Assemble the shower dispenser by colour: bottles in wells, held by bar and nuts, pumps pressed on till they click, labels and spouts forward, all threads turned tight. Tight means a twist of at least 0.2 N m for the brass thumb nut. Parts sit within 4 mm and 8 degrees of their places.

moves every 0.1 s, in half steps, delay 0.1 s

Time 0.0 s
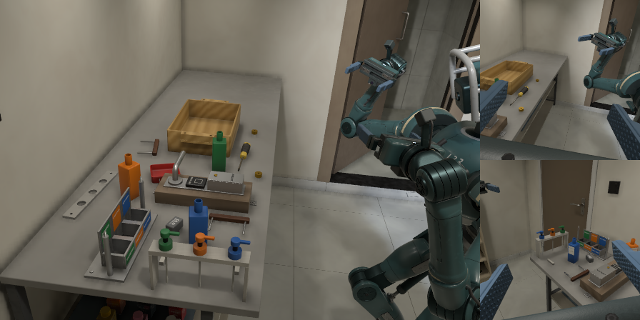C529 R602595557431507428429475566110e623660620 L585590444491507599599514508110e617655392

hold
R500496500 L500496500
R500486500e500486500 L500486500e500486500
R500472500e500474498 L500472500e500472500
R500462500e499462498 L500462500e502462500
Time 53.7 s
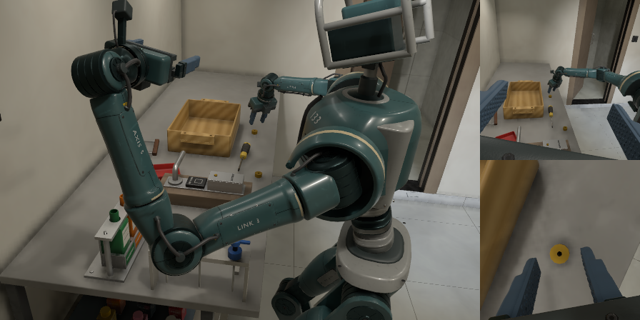C529 R527678656482594531587500550046e595615593 L471553442530507595594514469110e481619381

hold
R498516501502498500500
R493532504
R493544504500498500500
R495546503500498500500
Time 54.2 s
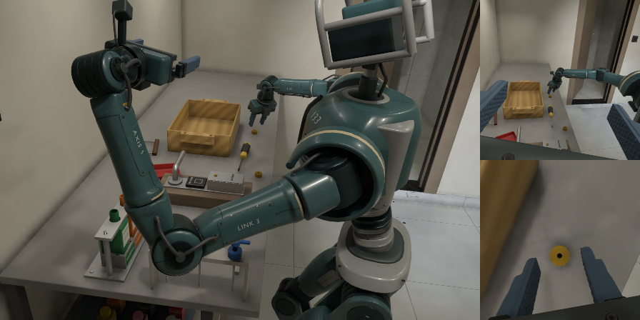C529 R526682657482593531586500551046e593617593 L471553442530507595594514469110e481619381

R498540501
R500532500
R500518500
hold
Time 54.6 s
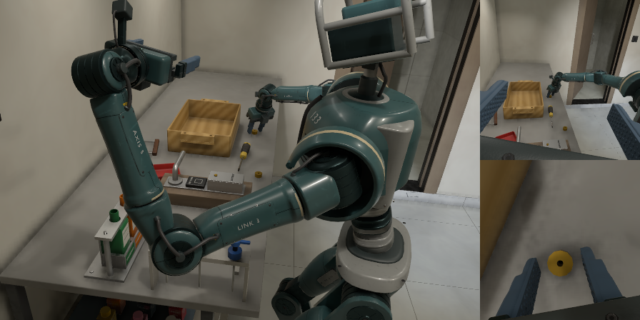C529 R525690657481593531586500551046e591620592 L471553442530507595594514469110e481619381

hold
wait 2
R500500500500500500460
R500500500500500500460
R500500500500500500460
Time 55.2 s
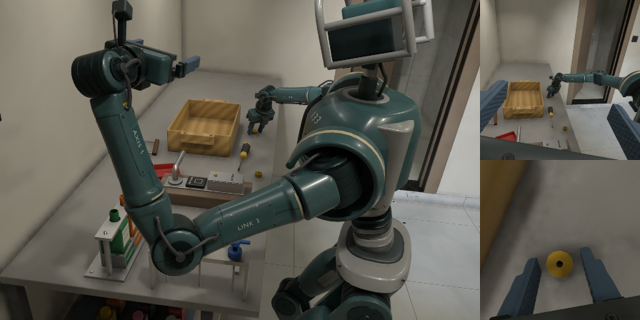C529 R525691657482593531586500551035e591620592 L471553442530507595594514469110e481619381

R500500500500500500465
hold
hold
R500488500
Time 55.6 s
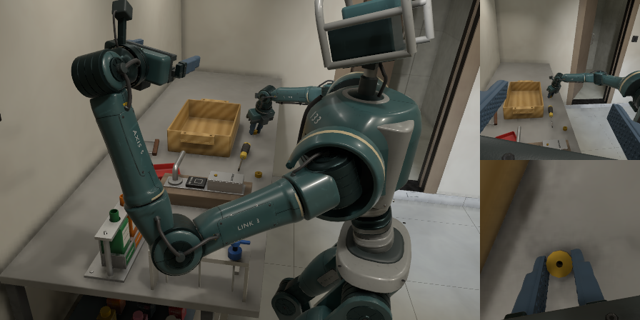C529 R525691657482593531586500551026e591620592 L471553442530507595594514469110e481619381

R500464500
R497434495500498500500
R494410488
R485400474500494500500
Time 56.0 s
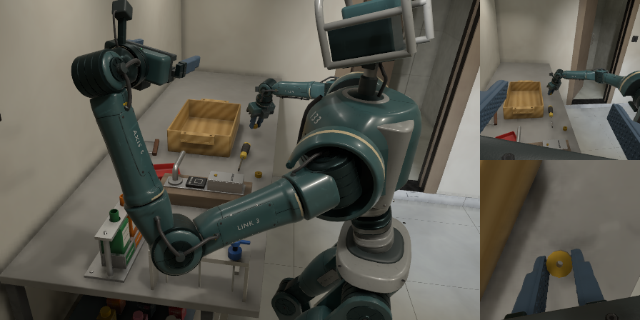C529 R525678656481593531585500552026e594615593 L471553443530507595594514469110e480619381

R477406456500490500500
R467422437500486500500
R459438421500484500500
R453458411498482500500
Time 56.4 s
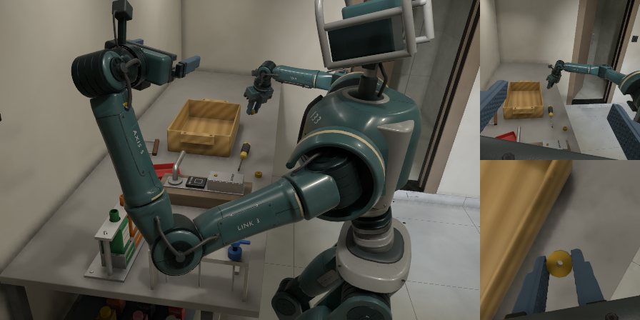C529 R518660643478593530580499560026e598610594 L471553442530507595594514469110e480619381

R448474404498480500500
R447486401498478500500
R447490400500478500500
R449492400500478500500e477506501
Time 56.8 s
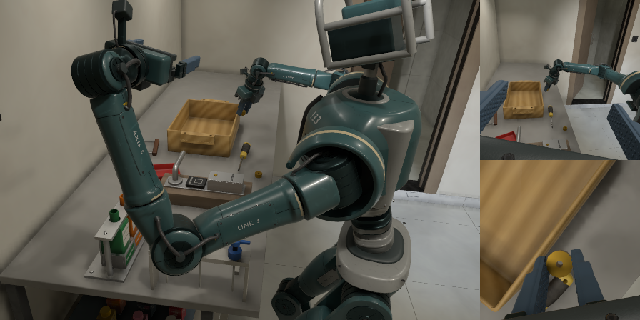C529 R509656624475593526571499570026e596610594 L471553443530507595594514469110e480619381

R447492400498478500500e467506501
R447492400498478500500e459512499
R448492398500478500500e456520496
R449492400500478502500
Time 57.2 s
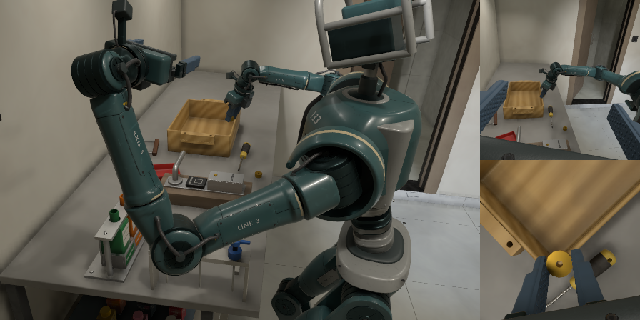C529 R496654600471593521557499582026e587613593 L471553443530507595594514469110e481619381

R449492400498478501500
R449492400498480500500
R447492400500478500500
R449492400500478500500
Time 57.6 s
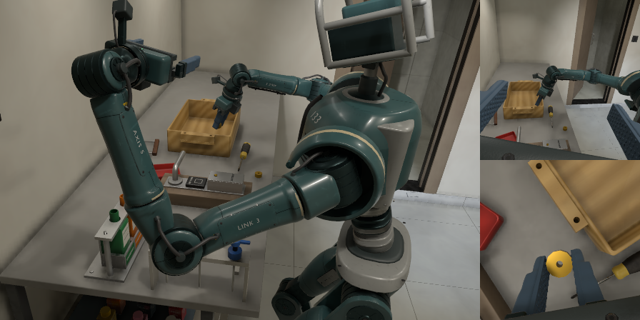C529 R485652578467593516543500590026e573618591 L471553443530507595594514469110e481619381

R449492400500478500500
R450490398500478500500
R450492398498478500500
R449492400498480500500
